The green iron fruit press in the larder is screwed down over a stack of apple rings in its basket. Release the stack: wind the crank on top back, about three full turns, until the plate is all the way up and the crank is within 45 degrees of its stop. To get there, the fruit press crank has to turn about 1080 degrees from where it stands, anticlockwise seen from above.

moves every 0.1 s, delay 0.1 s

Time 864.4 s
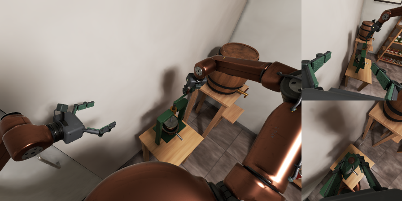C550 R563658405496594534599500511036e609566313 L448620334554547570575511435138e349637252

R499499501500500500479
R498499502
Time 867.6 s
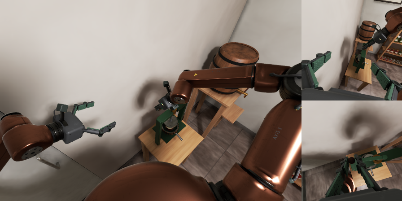C550 R516656366472588538580499561022e606559309 L448620334554547570575511435138e349637251

R547496462493500497500e553521468
R554496470493500497500e554528465
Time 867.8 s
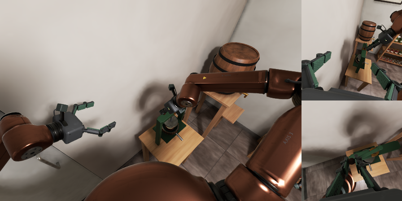C550 R524656360473589536579499561022e615562304 L448620334554547570575511435138e349637251

R560496478492501497500e554535463
R562497490494501496500e550540465
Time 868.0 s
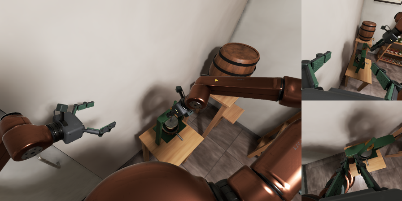C550 R534656356474591532579501562022e625568298 L448620334554547570575511435138e350637251

R561497500495501496500 L500499499
R553497509496502497500 L500499499
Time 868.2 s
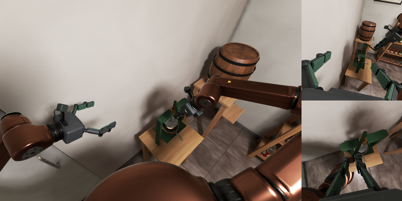C550 R545655355476593529579502562022e633576292 L448620334554547570575511435138e349637252

R541498515
R524498513499502498500
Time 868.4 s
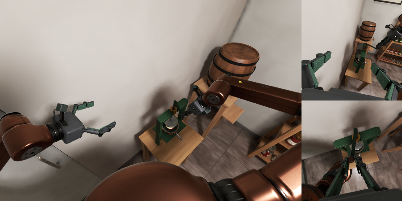C550 R553655358477594527579502561021e637581289 L448620334554547570575511435138e349637252

hold
hold
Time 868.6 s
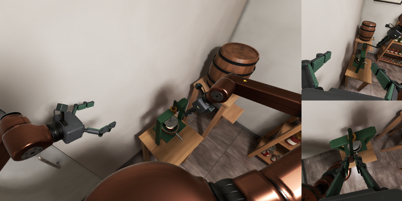C550 R556655359478594526579502562021e638581288 L448620334554547570575511435138e349637252

hold
hold
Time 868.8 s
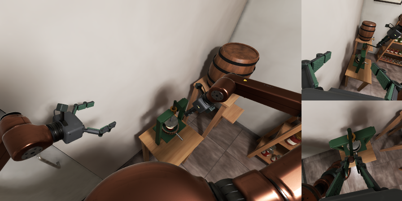C550 R556655359478594526579501561021e638581289 L448620334554547570575511435138e349637252

R510499513
R520499525
R530499542
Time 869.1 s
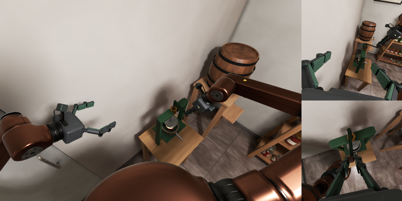C550 R557655361478594526579501561021e638581289 L448620334554547570575511435138e349637252

R532499554502501501500
R529499563504501502500
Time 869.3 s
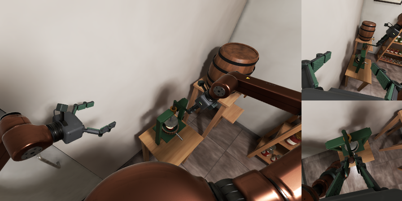C550 R563655368478594525579502561021e636580290 L448620334554547570575511435138e349637252

R524500568505502503500
R513500569505502503500
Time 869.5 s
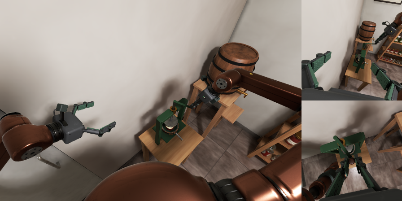C550 R568655378477593527579502561022e634577293 L448620334553547570575511435138e349637252

R501501568506502503500 L500500500
R484501563506501503500
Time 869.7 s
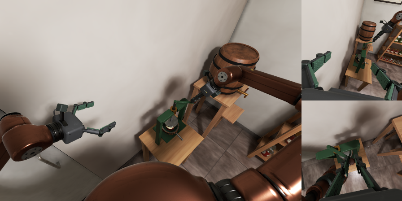C550 R570654390474592529579502562022e628573299 L448620334554547570575511435138e350637252

R469501558507502503500
R454501548507502503500 L501500501
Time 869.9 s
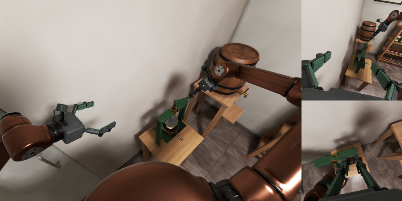C550 R567654401472591532578502562022e621571306 L448620334554547570575511435138e350637252

R443501538507502504500
R434500526506502504500
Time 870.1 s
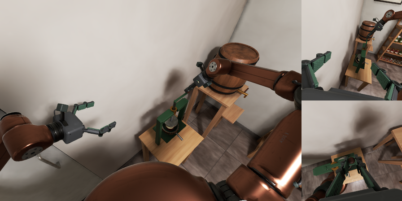C550 R559654409471589536579501561021e614569312 L448620334554547570575511435138e349637252

R429500514505501505500
R426500498503501504500
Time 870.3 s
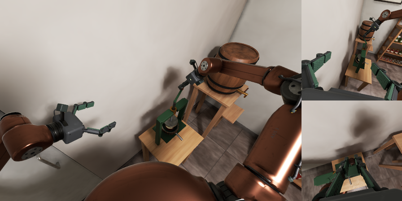C550 R548654414470587540580500561021e607568316 L448620334553547570575511435138e349637251

R428500483502500504500 L499499498
R435500466e475485505
